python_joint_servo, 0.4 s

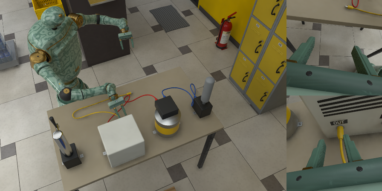R joints 78 28 -87 74 47 -95 -53, 688 -284 109, 64 -51 -57, -63 -78 -2, 38. L joints 6 59 7 112 -103 72 -63, 471 318 171, 48 -66 -57, -81 -58 0, 78. Torso joints 313. Base. Camera 1220 -1109 1564, -25 56 -79, 93 37 -3
right.servo_j([1.359, 0.496, -1.525, 1.296, 0.824, -1.663, -0.930])
right.gripper.move(0.038)
left.servo_j([0.098, 1.025, 0.119, 1.963, -1.799, 1.258, -1.102])
left.gripper.move(0.078)
torso.move(0.313)
base.move(0.000, 0.000, 0.000)

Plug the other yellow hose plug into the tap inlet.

right.servo_j([1.372, 0.590, -1.570, 1.540, 0.748, -1.522, -1.080])
right.gripper.move(0.046)
